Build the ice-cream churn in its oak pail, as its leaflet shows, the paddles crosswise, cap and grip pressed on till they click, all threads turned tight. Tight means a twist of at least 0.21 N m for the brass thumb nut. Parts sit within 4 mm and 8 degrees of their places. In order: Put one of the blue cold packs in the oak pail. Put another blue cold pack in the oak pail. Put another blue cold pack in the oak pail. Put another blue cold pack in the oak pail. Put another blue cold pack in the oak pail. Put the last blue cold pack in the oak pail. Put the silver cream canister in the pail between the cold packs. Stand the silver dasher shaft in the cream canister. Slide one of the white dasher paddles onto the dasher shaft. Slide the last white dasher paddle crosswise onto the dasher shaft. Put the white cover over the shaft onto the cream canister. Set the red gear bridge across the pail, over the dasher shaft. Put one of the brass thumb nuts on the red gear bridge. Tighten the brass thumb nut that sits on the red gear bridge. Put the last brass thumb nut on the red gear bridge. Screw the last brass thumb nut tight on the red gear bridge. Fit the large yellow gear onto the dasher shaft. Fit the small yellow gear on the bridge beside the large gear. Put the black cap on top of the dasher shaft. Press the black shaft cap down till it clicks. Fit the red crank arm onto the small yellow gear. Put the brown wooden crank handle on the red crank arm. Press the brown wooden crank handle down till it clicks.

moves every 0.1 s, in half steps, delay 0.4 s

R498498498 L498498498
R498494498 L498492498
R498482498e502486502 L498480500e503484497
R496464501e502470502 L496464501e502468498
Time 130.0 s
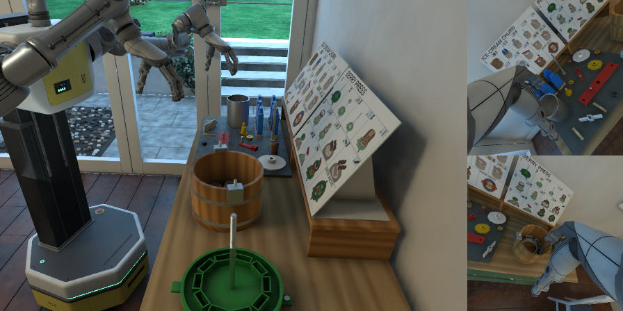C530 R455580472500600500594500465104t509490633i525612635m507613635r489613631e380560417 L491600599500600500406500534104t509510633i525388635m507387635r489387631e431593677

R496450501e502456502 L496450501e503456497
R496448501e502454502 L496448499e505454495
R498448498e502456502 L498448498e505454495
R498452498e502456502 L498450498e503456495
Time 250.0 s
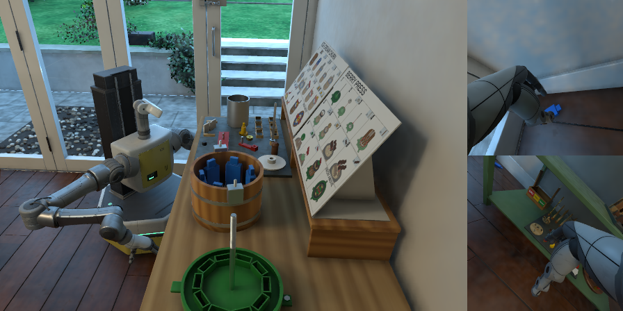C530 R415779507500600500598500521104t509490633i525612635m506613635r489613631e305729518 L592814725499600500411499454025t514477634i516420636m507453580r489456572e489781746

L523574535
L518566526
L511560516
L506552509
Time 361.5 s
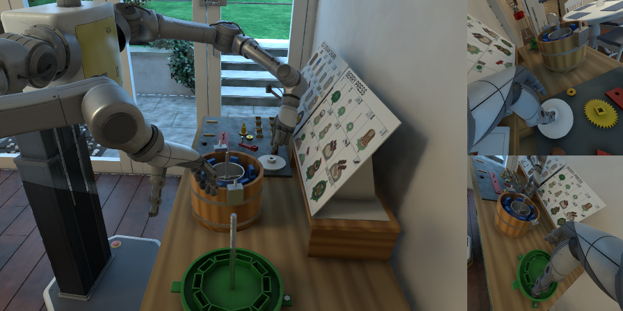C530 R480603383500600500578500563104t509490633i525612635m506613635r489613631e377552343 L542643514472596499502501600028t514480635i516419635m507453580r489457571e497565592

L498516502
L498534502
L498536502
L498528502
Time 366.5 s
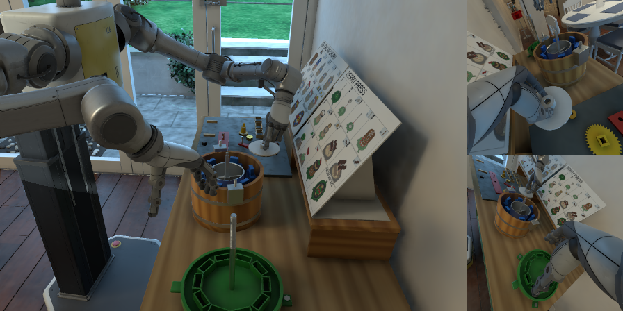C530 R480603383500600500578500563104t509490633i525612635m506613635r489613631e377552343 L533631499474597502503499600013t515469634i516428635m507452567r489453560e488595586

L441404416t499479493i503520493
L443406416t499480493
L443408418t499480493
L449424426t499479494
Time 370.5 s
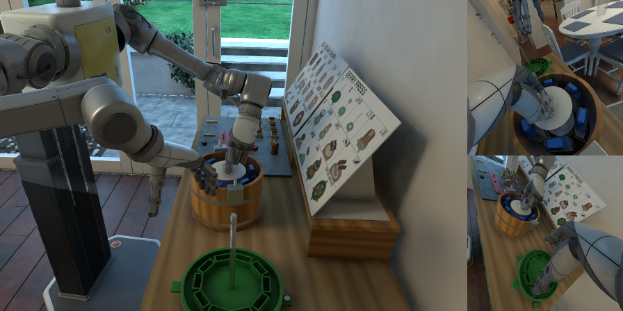C530 R480603383500600500578500563104t509490633i525612635m506613635r489613631e377552343 L504627453474597501505500600017t515471634i517426635m507452567r489453560e492598558

Lt499506500i500495500m500502507r500501505
Li500498500m500502508r500501506
Lm500501508r500501506
Lm500499506r500501505
Lm500499504r500502504
Li499500500r500502503
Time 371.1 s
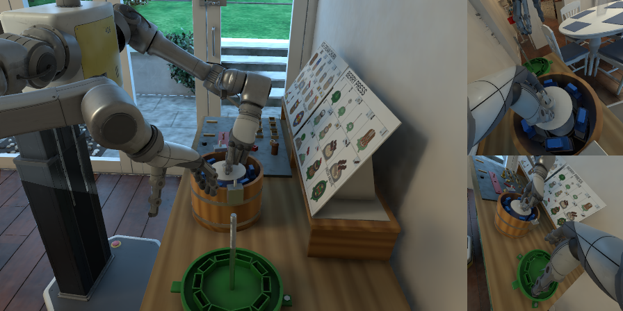C530 R480603383500600500578500563104t509490633i525612635m506613635r489613631e377552343 L504627453474597501505500600024t514477634i517421635m507453570r489454563e492598558

L498496502m500500501
L498476502
L498450504500496500500
L498426504498482502500
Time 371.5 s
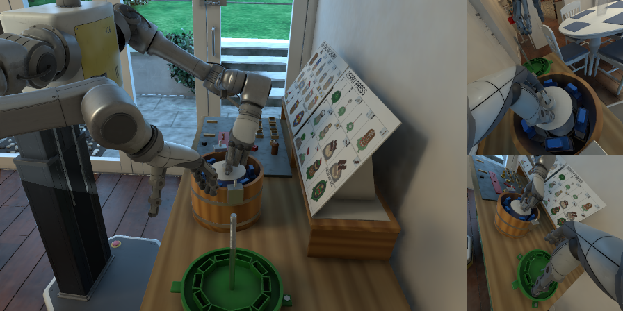C530 R480603383500600500578500563104t509490633i525612635m506613635r489613631e377552343 L504627453474597501505500600025t514478634i517421635m507453579r489455570e492598558

L498418504498470504500
L498428504498468502500
L498448504498474502500
L498472504498486502500
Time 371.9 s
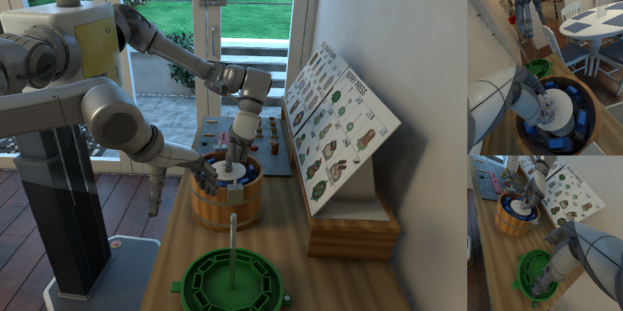C530 R480603383500600500578500563104t509490633i525612635m506613635r489613631e377552343 L504622453474597501504500600025t514478634i516420635m507453580r489457571e493596558

hold
hold
hold
hold
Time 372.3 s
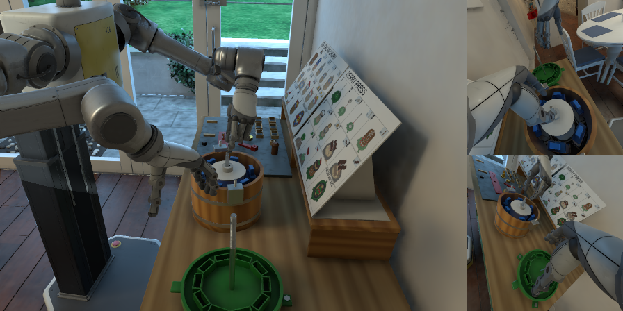C530 R480603383500600500578500563104t509490633i525612635m506613635r489613631e377552343 L504608453473596494483502599025t514478634i516420635m507453580r489457571e495593561

Lt500502500i500496501
Lt498512502i500486502
Lt496523501i500479501
Lt496528499i501473498
Lt497521497
hold
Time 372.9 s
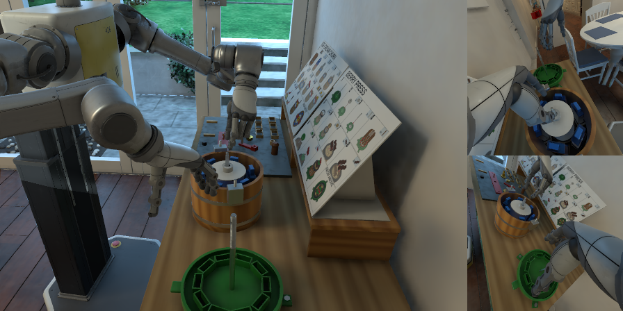C530 R480603383500600500578500563104t509490633i525612635m506613635r489613631e377552343 L504607453473596493482502598026t514478634i516420636m507453580r489457571e495593561

Li500497499
hold
L498500504500498500500t500498500i499501500
L497506526500490500500t501494501i500504501
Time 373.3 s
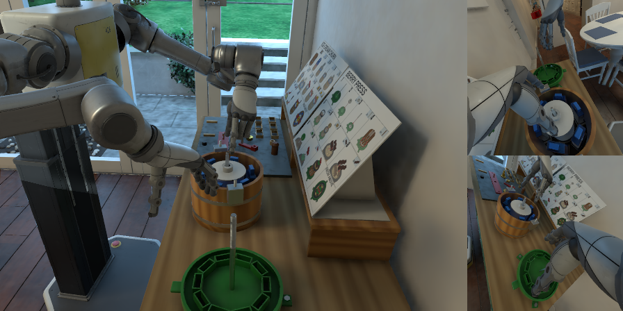C530 R480603383500600500578500563104t509490633i525612635m506613635r489613631e377552343 L504607453473596493482502598068t509506634i517391635m507453580r489457571e495593561

L496516554498478502500t502491501i500507501
L493528586498466504500t502490501i500508500
L490536610498458506500t502490500i500505499
L489542624498452506500t502490498i500503498
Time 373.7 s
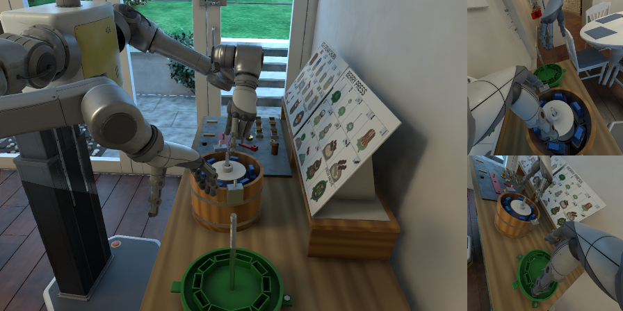C530 R480603383500600500578500563104t509490633i525612635m506613635r489613631e377552343 L504607453473596493481502598072t509510633i517390635m507453580r489457571e495593561

L489544630498448506500t502490496i500504499e409558614
L487546632498446506500t502491492i499507496
L487546632498446506500t501495495i499510493
L487546634498448506500t501496495i500510490
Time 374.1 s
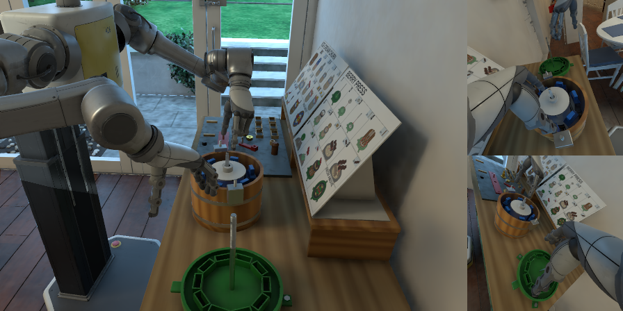C530 R480603383500600500578500563104t509490633i525612635m506613635r489613631e377552343 L503612469473595486460502592055t511498634i516401637m507453580r489457571e487601578

L487546634496448506500t501497496i500504495
L487548634496446506500t500497498i500501499
L487548632496446504500t500496500i500503501m500500499r500500499
L487548630496448504500t499501502i500501499m500500501r500499500e350516550
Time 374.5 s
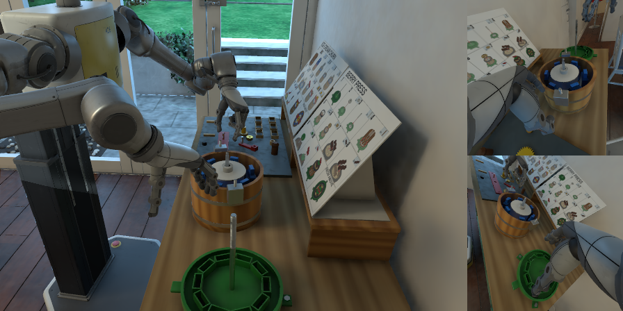C530 R480603383500600500578500563104t509490633i525612635m506613635r489613631e377552343 L501621495477594473428502570039t513486627i516410632m507453580r489457571e465612602

L487548628496448502500t500499501i501501500e351512534
L490544610496454502500t500494500i501506499m500500499r500500499
L491540588498464500500t500499498i500499500m499500500r500501500
L494540556500478500500t500496499i500504499m500500498r500500499
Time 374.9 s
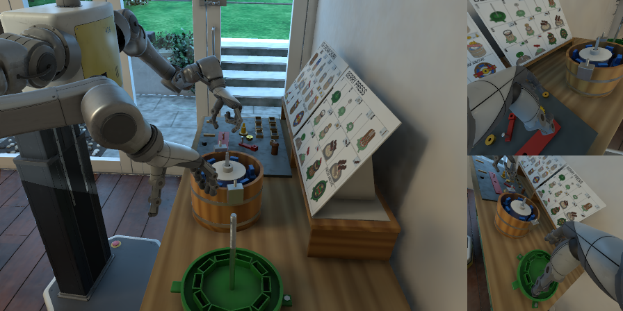C530 R480603383500600500578500563104t509490633i525612635m506613635r489613631e377552343 L499631522486592462407501538033t514483625i516415628m507453580r489457571e436617620

L497542528500488500500t500493498i501508497m500500497r500500497
L500530510t500503499i500498499m500500501r500500501
L500512502t499502500i500497500m500500501r500500501
Lt499505498i499494499m500500502r500500502
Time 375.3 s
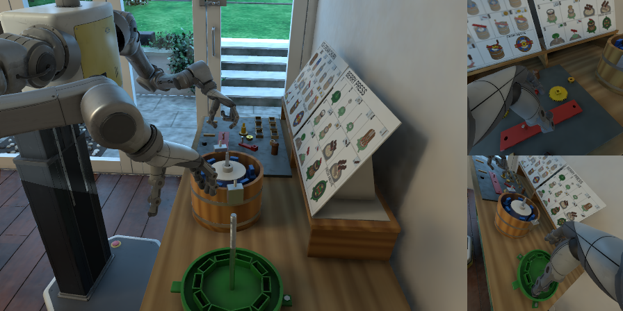C530 R480602383500600500578500563104t509490633i525612635m506613635r489613631e378552343 L497638542496590456400500509028t514480626i517419627m507453580r489456571e409618626

Lt500503500i500497500m500500501r500500501
L498502502
L500524502
L500548502
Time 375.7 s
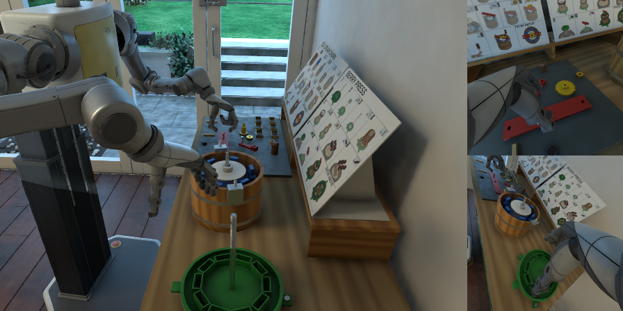C530 R480603383500600500578500563104t509490633i525612635m506613635r489613631e378552343 L497645548500590456400500501028t515480624i517419625m506453579r489457570e403620624

L498558500
L498554502
L498544502
L498532502
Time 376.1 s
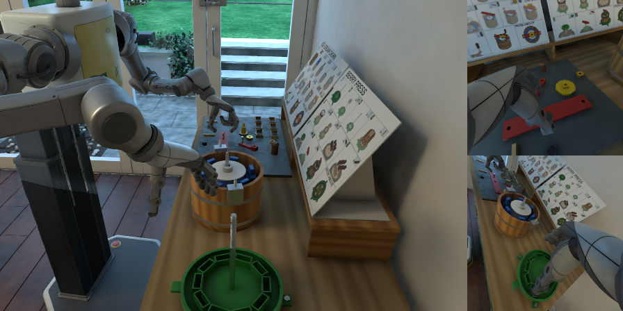C530 R480603383500600500578500563104t509490633i525612635m506613635r489613631e378552343 L497647548500590456400500501032t514482624i517416625m506453580r489457571e402620624

L498518502
hold
hold
Lt500499498i499501498
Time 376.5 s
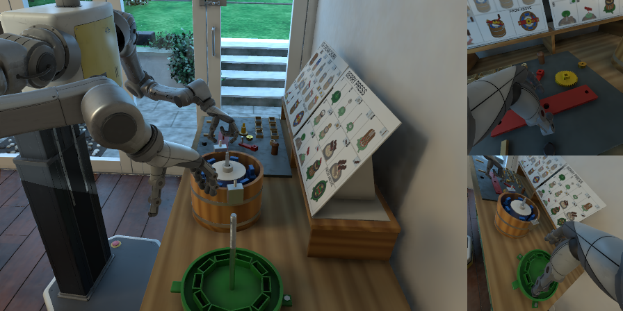C530 R480603383500600500578500563104t509490633i525612635m506613635r489613631e378552343 L497659548499590456400500502032t514482624i517416625m506453580r489457571e399623620

Lt501495498i500504498
Li500505499
Li501505500
Li500505500
Lt500499500i501505500
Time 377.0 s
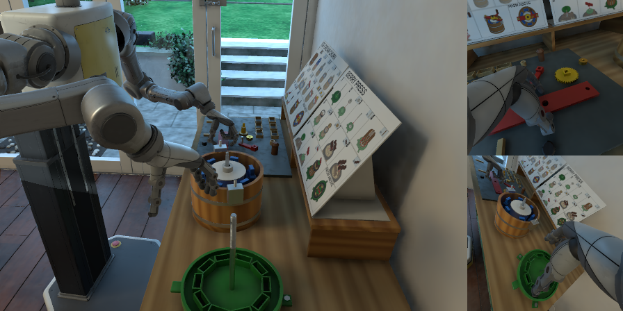C530 R480603383500600500578500563104t509490633i525612635m506613635r489613631e378552343 L497661548500590456400500501032t514482624i517416625m506453580r489457571e398624619

Lt500499500i500505500
Lt501496500i501505500
Lt500498500i500502499
Lt500495499i501505498m500500498r500500498
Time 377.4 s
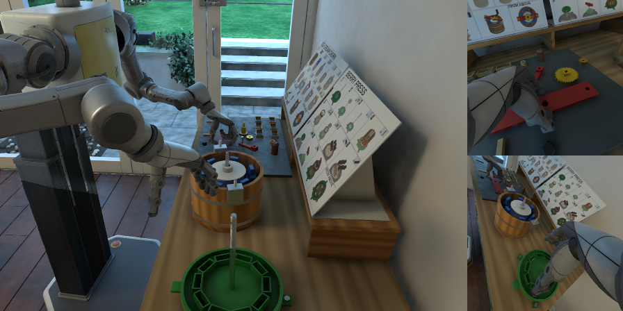C530 R480603383500600500578500563104t509490633i525612635m506613635r489613631e378552343 L497661548500590456400500501024t515478622i517422624m506453580r489457571e398624619

Lt501493499i501507498m500500497r500500497
Lt500493499i501508498m500500496r500500497
Lt500492499m500500497r500500497
Lt500491498i501509497m500500497r500500497
Lt501490498i502510497m500500497r500500497
Lt501489497i502511496m500500497r500500497
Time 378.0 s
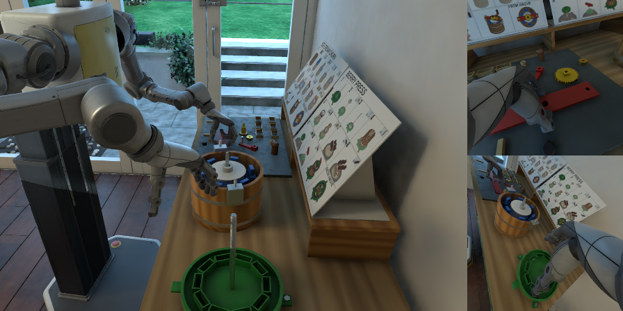C530 R480603383500600500578500563104t509490633i525612635m506613635r489613631e378552343 L497661548500590456400500501022t515478622i517425624m507453579r489457570e398624619

Lt501488498m500500497r500499497
Lt501487497i502512495m500500497
Lt501486497i502513495m500499497r500499498
L498498500t501486497i502514495r500499498
L498474500t501485497m500499498r500499497
L500446500500502500500t501484496
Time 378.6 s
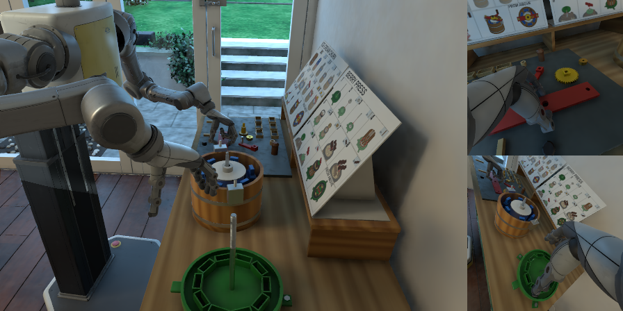C530 R480603383500600500578500563104t509490633i525612635m506613635r489613631e378552343 L497661548500590456400500501022t515478622i518426624m507453573r489456565e398624619

L500420490500512500500t502483496i503516494m500499498r499499498
L503410474500524500500t501483495i503517493
L506422454500542500500t501482495i503518492
L508442438500556500500t502481495i503519492
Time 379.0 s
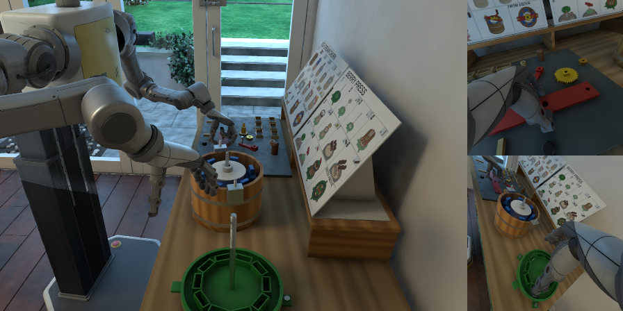C530 R480603383500600500578500563104t509490633i525612635m506613635r489613631e378552343 L497659548499590456400500501023t515478623i517426624m507452570r490455563e398624619

L509452430500564500500t502480494m500500501
L509454426498566500500t502480494i504520491
L509454424498568500500t502479494
L507452424498568500500t502479494m500500499
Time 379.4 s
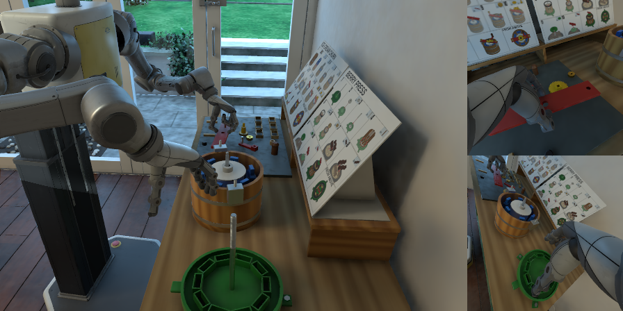C530 R480603383500600500578500563104t509490633i525612635m506613635r489613631e378552343 L497644542492590457402500518023t515477623i518425624m507451568r489454561e412616627

L507452424500568500500t502479494
L507452422498566500500t502479494r500499499
L507452420498566500500t502479494e621476421
L507452420498568500500t502479494e616480407
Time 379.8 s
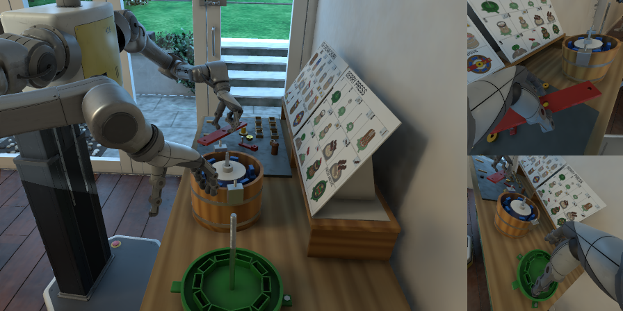C530 R480603383500600500578500563104t509490633i525612635m506613635r489613631e378552343 L498635527474590465420500560023t515477623i519426624m507451569r489454561e439604630

L505452420500568500500t502479494
L505452420500566500500t503479494
L505452420498566500500t503479494
L503454422498566500500t503479494
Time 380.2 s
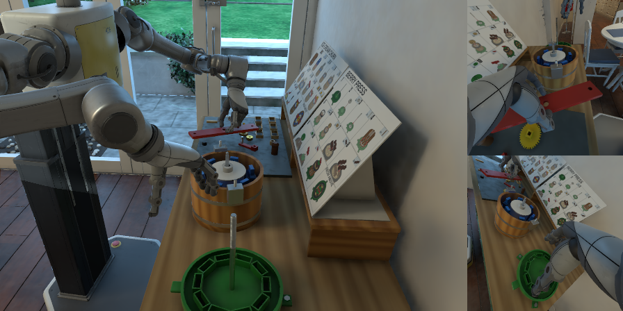C530 R480603383500600500578500563104t509490633i525612635m506613635r489613631e378552343 L499626512461590481457500590023t515477623i519425624m507451568r489453560e465596619

L501454422500566500500
L501454422500566498500
L501452422498566498500
L499454424500566500500
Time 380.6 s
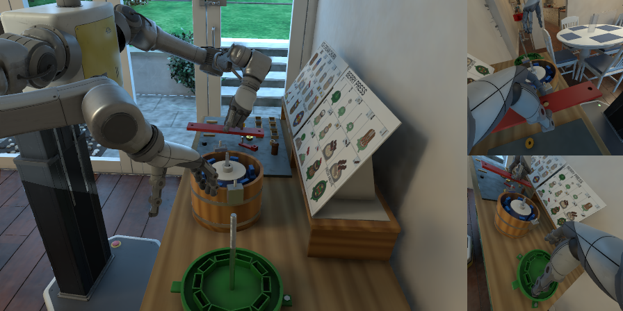C530 R480603383500600500578500563104t509490633i525612635m506613635r489613631e377552343 L500617496456590502505500600022t515477623i519425624m507451568r489453560e486590596

L499456424500566500500e528420349
L499456424500564498500e520392353
L499454426500564498500e504376350
L497456430500562498500e482386351
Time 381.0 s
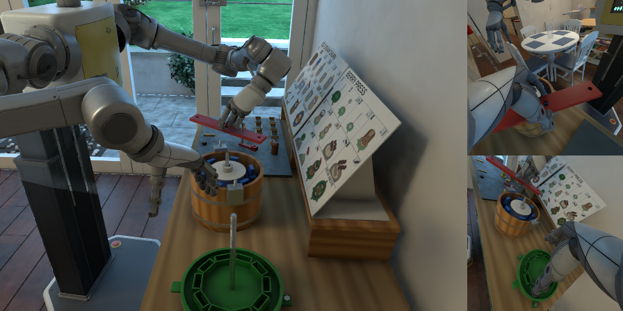C530 R480603383500600500578500563104t509490633i525612635m506613635r489613631e377552343 L501608480462590522551500586022t515477623i519425624m507451568r489453560e500581566

L496472440498554498500e467416367
Re502506500 L498492454498542498500e462448388
L499528474500528498500e467474421
L500560488500514498500e474498445
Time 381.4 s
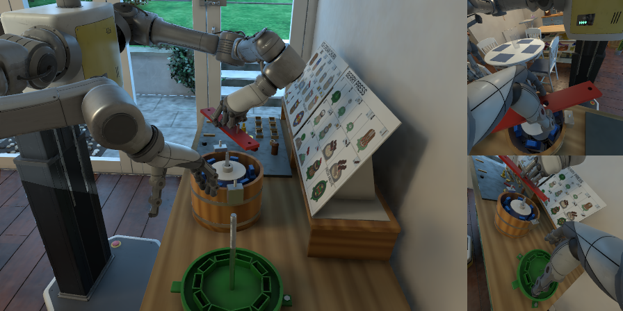C530 R480603383500600500578500563104t509490633i525612635m506613635r489613631e377552343 L502600464476590537585500553022t515477623i519425624m507451568r489453560e504561535

L500566498e483508467
L498554502498502500500e487512475
L496530504e493516486
Le494506490
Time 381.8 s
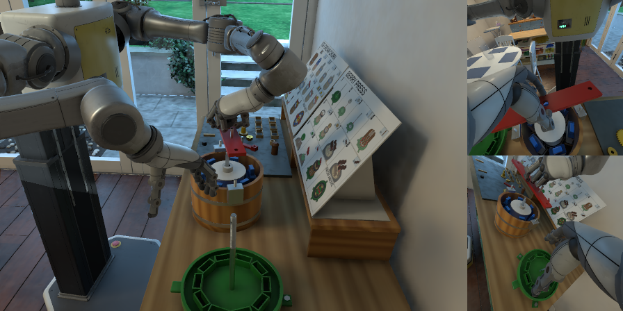C530 R480603382500600500578500563104t509490633i525612635m506613635r489613631e377552343 L502599453489590543597500524022t515477623i519425624m507451568r489453560e497549513

hold
hold
Lt505479493i501520491
hold
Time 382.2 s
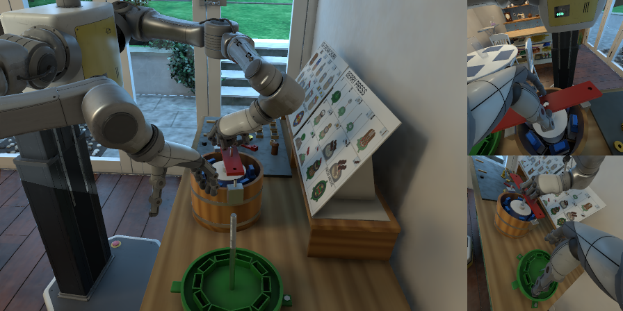C530 R481603383500600500578500563104t509490633i525612635m506613635r489613631e377552343 L503610453490590543598501521022t515477623i519425624m507451568r489453560e495551509

L498496502498498498500
L496498504496496496500
L494498506496496496500
L496498506494496496500
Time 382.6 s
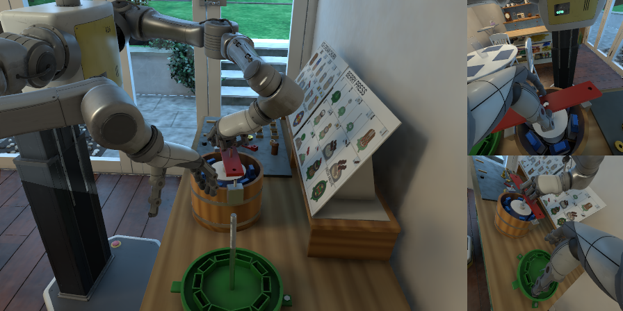C530 R480603383500600500578500563104t509490633i525612635m506613635r489613631e377552343 L503611453490590543598500521023t515477623i519425624m507451568r489453560e495551509

L496500506494496498500
L496502504494496498500
L496506504
L498512504498498498500
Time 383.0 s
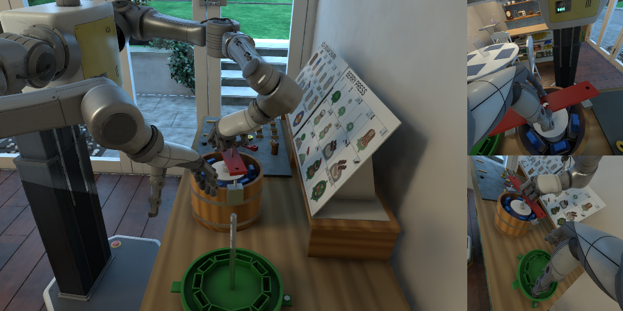C530 R480603383500600500578500563104t509490633i525612635m506613635r489613631e377552343 L503611453491591541597499523023t515477623i517425624m507451568r489453560e497550512

L496518504
L496518502
L496514502
hold
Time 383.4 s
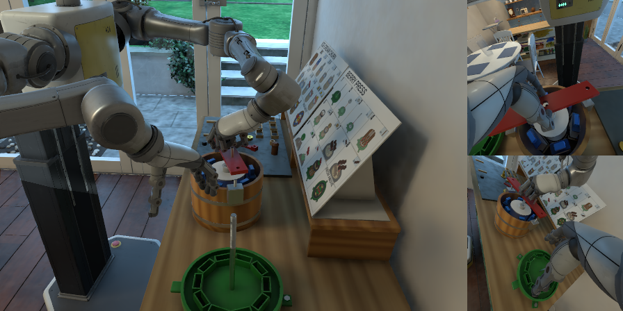C530 R480603383500600500578500563104t509490633i525612635m506613635r489613631e377552343 L502613453492592538597498525023t515477623i517425624m507451568r489453560e498551515

hold
hold
L498496504500502500500
L498498504502504502500
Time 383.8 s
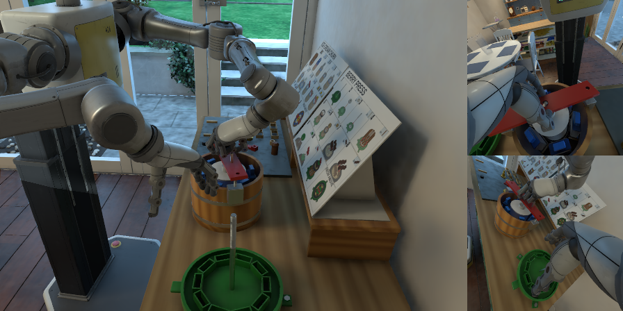C530 R480603383500600500578500563104t509490633i525612635m506613635r489613631e377552343 L502617453492592538597498526023t515477623i517425624m507451568r489453560e498553515

L498498502502504502500
L496498502502504502500
L496498504502506502500
L496498504502506504500
L498502504
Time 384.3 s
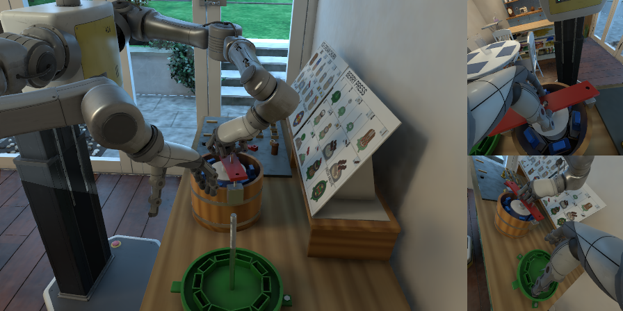C530 R480603383500600500578500563104t509490633i525612635m506613635r489613631e377552343 L502617453492592538597498525023t515477623i517425624m507451568r489453560e498554514

L498508504
L498512504
L498514504
L496516502
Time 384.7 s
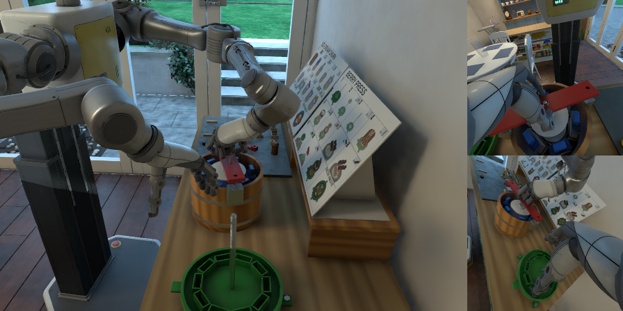C530 R480603383500600500578500563104t509490633i525612635m506613635r489613631e377552343 L502617454491591540598500521023t515477623i517425624m507451568r489453560e496555512

L496516502
L496508502
hold
hold
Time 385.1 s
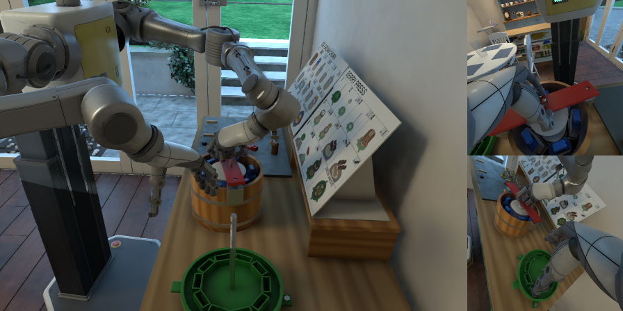C530 R480603383500600500578500563104t509490633i525612635m506613635r489613631e377552343 L502620454491591540598501521023t515477623i517425624m507451568r489453560e496557511

hold
L498498504t504483495i503518494
Lt502489503i500505504m500501502r500501501
Lt499505511i499486512m500501505r501502504
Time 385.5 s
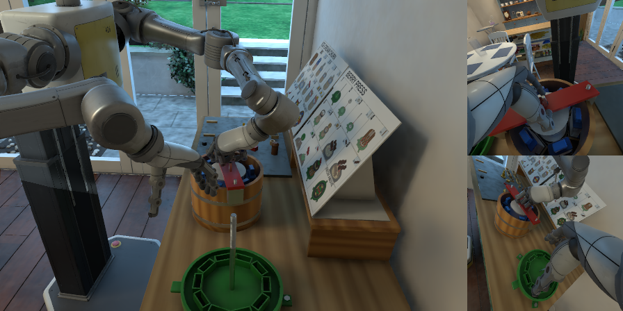C530 R480603383500600500578500563104t509490633i525612635m506613635r489613631e377552343 L502623453491591540598501521023t515477623i517425624m507451568r489453560e495558511

Lt495526511i497468510m500502508r501503507
Lt494532506i498463505m500500507r501503508
Li501478498m500500507r500502507
Lt498512498i502491498m500500505r500500505
Lr500500503
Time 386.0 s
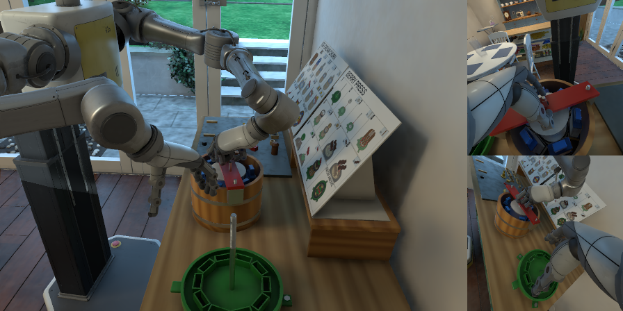C530 R480603383500600500578500563104t509490633i525612635m506613635r489613631e377552343 L502622453491591540598501521020t515475627i517426629m507452570r489454561e495558511

Lr500499502
Lt500502499
hold
Lt500501500r500500499
